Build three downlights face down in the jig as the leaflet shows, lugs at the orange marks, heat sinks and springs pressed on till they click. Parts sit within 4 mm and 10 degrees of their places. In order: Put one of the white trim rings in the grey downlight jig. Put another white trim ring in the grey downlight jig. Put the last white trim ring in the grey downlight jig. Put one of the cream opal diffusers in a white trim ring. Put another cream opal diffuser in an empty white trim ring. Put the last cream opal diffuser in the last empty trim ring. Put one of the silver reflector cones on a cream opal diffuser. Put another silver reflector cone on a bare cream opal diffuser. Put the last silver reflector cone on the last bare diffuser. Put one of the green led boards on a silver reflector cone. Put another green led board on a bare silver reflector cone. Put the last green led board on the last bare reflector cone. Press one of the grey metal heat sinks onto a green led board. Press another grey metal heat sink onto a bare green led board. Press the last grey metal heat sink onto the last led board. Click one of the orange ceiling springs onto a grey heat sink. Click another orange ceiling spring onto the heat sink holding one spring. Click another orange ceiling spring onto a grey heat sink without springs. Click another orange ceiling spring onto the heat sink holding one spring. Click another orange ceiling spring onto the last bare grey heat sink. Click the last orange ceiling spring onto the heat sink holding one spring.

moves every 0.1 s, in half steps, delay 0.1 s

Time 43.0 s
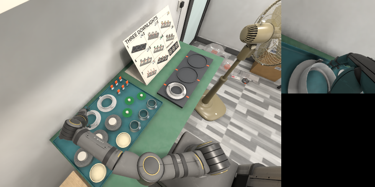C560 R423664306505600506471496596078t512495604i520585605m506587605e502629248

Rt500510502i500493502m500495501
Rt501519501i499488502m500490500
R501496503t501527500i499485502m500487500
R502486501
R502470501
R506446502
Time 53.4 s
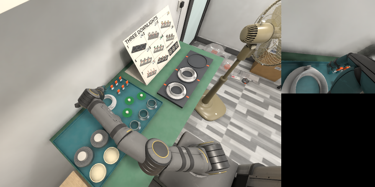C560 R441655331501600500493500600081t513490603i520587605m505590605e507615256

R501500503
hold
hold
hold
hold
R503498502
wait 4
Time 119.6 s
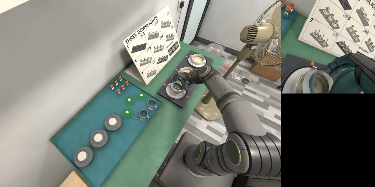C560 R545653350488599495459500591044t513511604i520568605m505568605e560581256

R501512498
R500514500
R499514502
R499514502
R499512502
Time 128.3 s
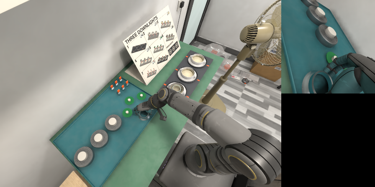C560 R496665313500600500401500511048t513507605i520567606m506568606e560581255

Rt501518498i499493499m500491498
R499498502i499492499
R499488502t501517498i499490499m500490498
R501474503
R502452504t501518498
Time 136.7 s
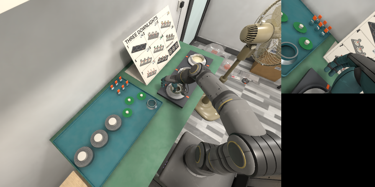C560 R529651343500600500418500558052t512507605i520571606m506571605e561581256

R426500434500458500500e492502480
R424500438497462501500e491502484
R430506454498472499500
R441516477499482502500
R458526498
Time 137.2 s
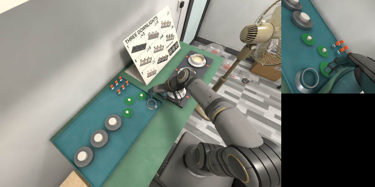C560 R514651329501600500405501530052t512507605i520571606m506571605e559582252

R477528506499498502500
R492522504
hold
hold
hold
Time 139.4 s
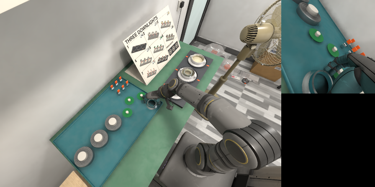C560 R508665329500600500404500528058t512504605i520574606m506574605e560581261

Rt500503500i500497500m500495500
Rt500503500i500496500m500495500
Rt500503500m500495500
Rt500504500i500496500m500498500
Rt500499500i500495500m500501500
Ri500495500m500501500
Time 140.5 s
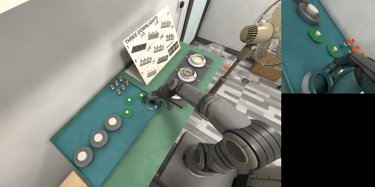C560 R508665329500600500404500528045t513509604i520566605m506566605e560581261

R499486502
R500470500
R503442499m500491498
R507422500498502499500
R530418505497514501500
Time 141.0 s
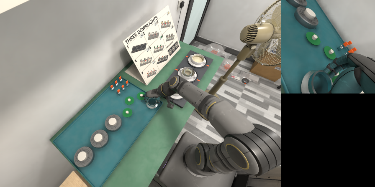C560 R508661329500600500404500528044t513508605i520566606m505565605e560581258

R555432515497528501500
R581458541498540503500
R592480571498546503500
R596494595497548505500
R596500605496548502500
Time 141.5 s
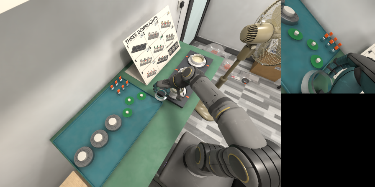C560 R522648336498600499414498550044t513508605i520566606m505565605e560582251

R593500605496546502500
R593500605498546503500t499518498
R593500605498546503500
R593500605498548503500
R592502607498548503500
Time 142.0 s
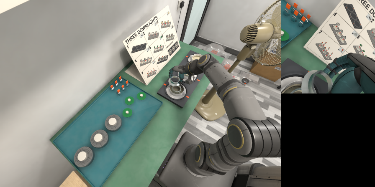C560 R543648359494600497436498577044t512508605i520566606m505565605e564582265

R592500607498548503500
R592500607498548503500e532522574
R592500607499548502500
R592500607499548502500
R591502606499546502500
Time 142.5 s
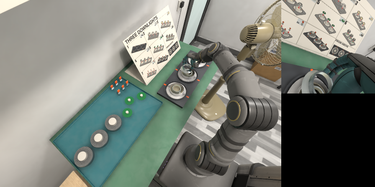C560 R563648381491600497467499594044t511508605i520565606m505565605e570585281

R591504606499542502500t502518498
R587508603501534503500
R580514594502522501500
R567520580
R546522557
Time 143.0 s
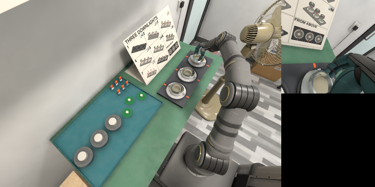C560 R583649403488599498493501600044t512508605i520565606m505565605e576597300

R527522535
R511516517
hold
hold
hold
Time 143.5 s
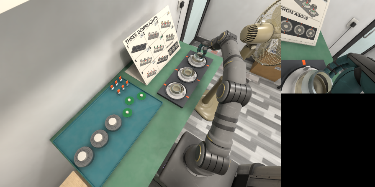C560 R588653409488599499493500600044t512508605i520565606m505565605e579606308

hold
hold
R498498499
R497498498
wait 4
R500504500501502503500
R500508500
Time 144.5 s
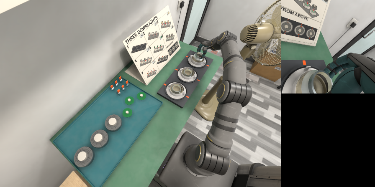C560 R587653409488599499493500600044t512508605i520565606m505565605e579605307

R500512500
R500512500
R500512500
R500512500
R498512499
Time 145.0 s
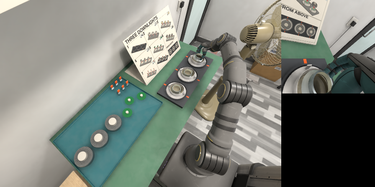C560 R588655409487599500494499600044t512508605i520565606m505565605e579605307

R500512500
R500512500
R502512501
R500512500501500496500
R497510501501500491500
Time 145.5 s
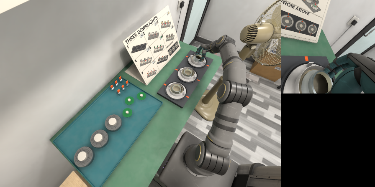C560 R588658409487599500494499600044t512508605i520565606m505565605e579606307

R493508500502500482500
R493506500502500479500
R493504500501500484500
hold
hold
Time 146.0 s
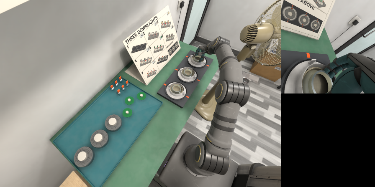C560 R587660409498600501494499600044t512508605i520565606m505565605e576604307

hold
Rt501514499i500494499m500493499
Rt500505500i500498500m500498500
R498498499t500499500i500501500m500501500
Rt500499500i500501500m500501500
R500498500t500498500i500502500m500502500
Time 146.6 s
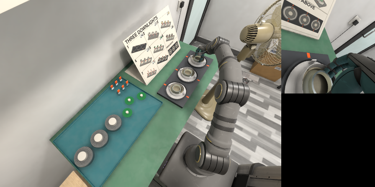C560 R587660409499600501494499600046t512507605i520566606m505566606e576604307

R500498500t500498500i500502500m500502500
Rt500497500i500503500m500503500
Rt500497500m500503500
Rt500496500m500504500
hold
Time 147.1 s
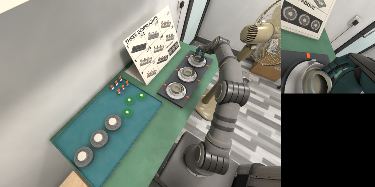C560 R587660409499600501494499600050t512506605i520570606m505568606e576604307

R498496499m500504500
R498490499t500495499
R500480500t500494499
R499474502499500497500
R499474502498500496500t501500500i500501500
R497480501t501509501i500498500m500497500
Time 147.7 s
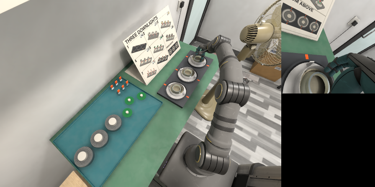C560 R588657409499600501494499600057t512501604i520570606m505572605e576603306

Rt501504501i500501500m500500499
Rt500504501i500499500m500499500
Rt500501500i500502500m500501500
hold
R498498499t500499499i500498500m500497500
R498488499t500504500i500491500m500492500
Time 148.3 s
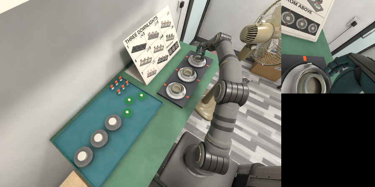C560 R587655409500600500494500600051t513507605i520571606m505571605e575603307

R494474494t500510500i500489500m500489500
R478464476t500512500i500495500m500495500
R457460452500498500500i500496500m500495500
R435466428500492500500t500503499i500496499m500497499
R422474412500486500500t500501500i500498500m500498500
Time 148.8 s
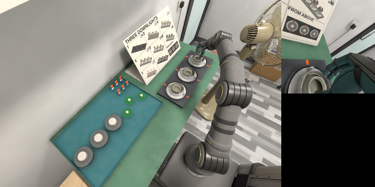C560 R583649404500600500493500600031t513518605i520561606m505561605e573599303

R413486404500478500500t500503499i500497499m500498499
R410492400498472499500t500509498i499496499m500496499
R410498397497468501500t500501500i500501500m500500501
R410498397497468501500m500501501
R410500397497468501500i500503501
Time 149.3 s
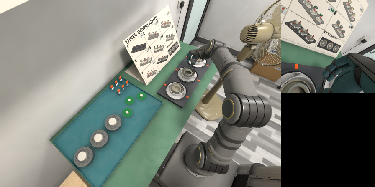C560 R564646383501600501476500597023t513522604i520558605m505558605e568586283

R410500400498468499500
R409500399497466501500
R409500399499466502500
R409500399499466502500
R409500399499468502500
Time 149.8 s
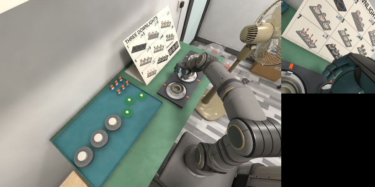C560 R545646361500600501453500588028t513520604i520560606m505560605e564581265

R408500400497468501500
R409500402497468501500e490506428
R407500402498466499500
R404500405500466500500
R398500411500466500500
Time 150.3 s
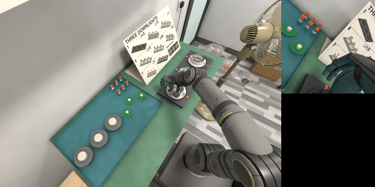C560 R525647339501600501433500575028t513519604i520560606m505560605e562582248

R395500416497468501500
R388500426497468501500
R383500434497468501500
R376500449499468502500
R373504459499468502500
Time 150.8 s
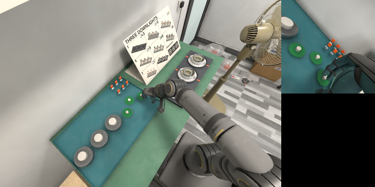C560 R502647322501600500417501556028t513519604i520560606m505560605e563583243

R372516468499476502500
R378532474499484502500
R403552484
R433564489501496503500
R464560496
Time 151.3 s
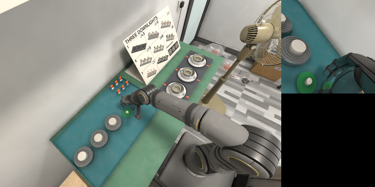C560 R477653316501600500410501544028t513519604i520560606m505560605e559582258

R484546499
R494526501
hold
hold
hold
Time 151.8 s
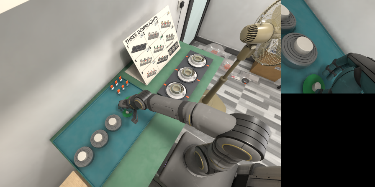C560 R474660315500600500410500543028t513519604i520560606m505560605e557582265

hold
hold
R501500503
R502500504
hold
R502500504
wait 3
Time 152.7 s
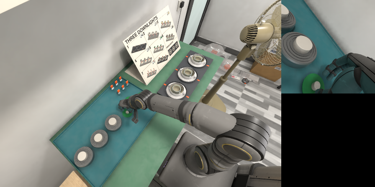C560 R474660316500600500410500544028t513519604i520560606m505560605e557582265

R497508501
R496518502
R496526502
R499528502
R499524502
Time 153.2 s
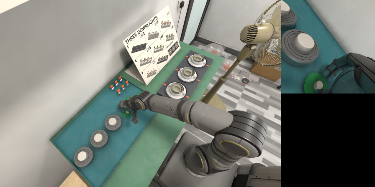C560 R474664316500600500410500544028t513519604i520560606m505560605e557582267

R500518500
hold
hold
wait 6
Rt500505500i500494500m500495500
hold
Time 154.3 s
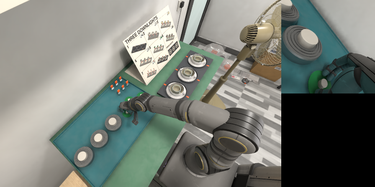C560 R474667316500600500410500544028t513519604i520560606m505560605e556583269

Rt500505500i500494500m500494500
Rt500504500i500494500m500494500
Rt500503500i500494500m500494500
Rt500504500i500494500m500494500
Rt500504500i500493499m500494499
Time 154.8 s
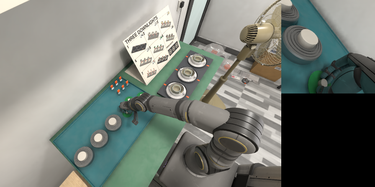C560 R474666316500600500410500544013t513526604i520551606m505551606e556583269

Rt500501500i500498499m500499499
Rt500507498i499496498m500497498
Rt501514495i499494497m500495497
Rt501517494i498492497m500493497
hold
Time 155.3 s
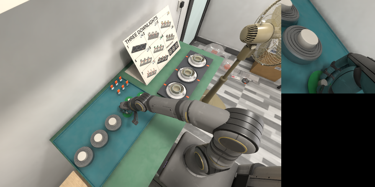C560 R474666316500600500410500544009t513527604i520548605m505549605e556583269

R500494500i498491497m499492496
R500480500t502515495
R502458501498502499500
R503432502498504499500
R526422508500512500500
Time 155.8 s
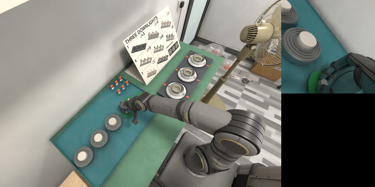C560 R474664315500600500410500544008t513528604i520548605m505549605e557582267

R564428516500522500500
R602448524500532500500e519502392
R624470527500536500500
R630488531500538500500
R632496537498538499500
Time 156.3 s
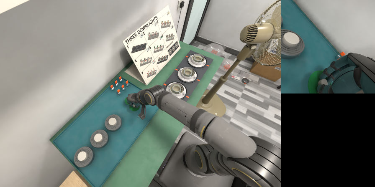C560 R488650319500600500419500558008t513528604i520548605m505548605e560582249

R629500547498538499500
R627500558499538497500
R622502566499538497500
R619502574499538497500
R614504581499538497500
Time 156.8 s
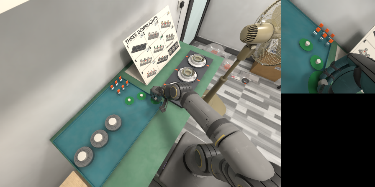C560 R515650328499600500438500578008t513528604i520548605m505548605e562584239

R612506584499538497500
R603510580501532498500
R590516574501520498500
R568522557
R545526537
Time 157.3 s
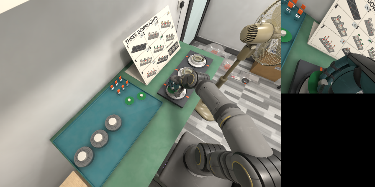C560 R538651345500600500459500591008t513528604i520548605m505548605e561582248

R524524518
hold
hold
hold
hold
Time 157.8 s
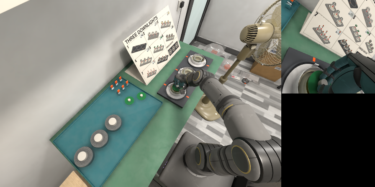C560 R545655350500600500460500592008t513528604i520548605m505548605e562581254

R498502503
R497504505
R498508506497500501500
R498510503
R499510502
R499510502t502516494m500493497
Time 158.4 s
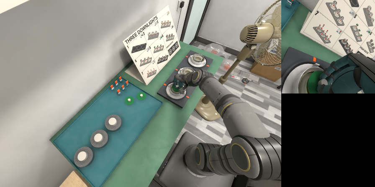C560 R544656350500600499460501592008t513528604i520548605m505548605e563581255

R500508500
hold
hold
hold
Rt502514495i498492497m500493497
Rt501506498i499496499m500497499
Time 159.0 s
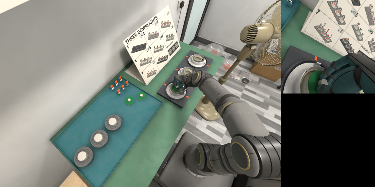C560 R544658350500600499460501591008t513528604i520548605m505549605e563581255

R499500502t500499500i500501500m500501500
hold
Rt500499500i500502500m500502500
Rt500499500i500503500m500502500
Rt500497500i500504500m500504500
Rt500492500i500511500m500509500
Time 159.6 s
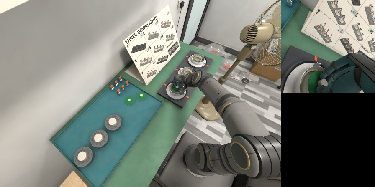C560 R544658350500600499460501592013t513526604i520550606m505551605e563581255

Rt500493500i500509500
Rt500496500
Ri500502500
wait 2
R499498502
hold
R499492502
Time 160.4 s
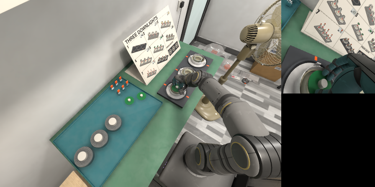C560 R544657350500600499460501592028t513519604i520560605m505560605e563581255

R500484500
R498476499
R493470496
R477468485500498500500e487504472
R457468467500496500500
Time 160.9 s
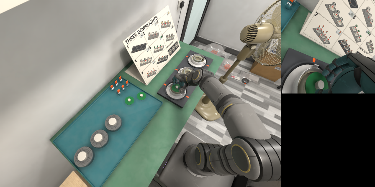C560 R544654350500600499460501592028t513519604i520560605m505560605e562581254

R435472450500490500500
R417480433500482500500
R406488428500476500500
R400496426500472500500
R394498435500470500500
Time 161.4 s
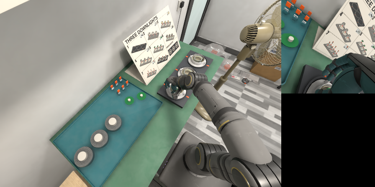C560 R530649339500600500452501588028t513519604i520560605m505560605e560583243

R389500446499470502500
R385500464499472502500
R379500480499472502500
R377502500500472500500
R376502516499472502500
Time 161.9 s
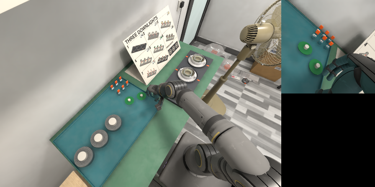C560 R506648328501600500434501575028t513519604i520560605m505560605e561583243

R379510530501472503500
R385522536501472503500
R401540533501478503500
R425554527
R453556517
